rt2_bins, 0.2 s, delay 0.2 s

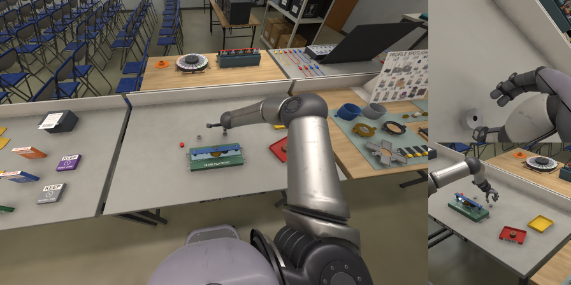R 614 -142 851, 0 0 -100, 95 -30 0, 37, tips 13 15 105, 20 64 105, 6 65 105, -8 34 55. Base. Head -8 55. Camera 123 -11 1450, 57 -8 -82, -14 -99 0

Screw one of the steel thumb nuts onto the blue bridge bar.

0 128 128 125 127 128 127 136 128 128 128 128 128 128 128 128 128 128 128 128 128 128 128 128 128
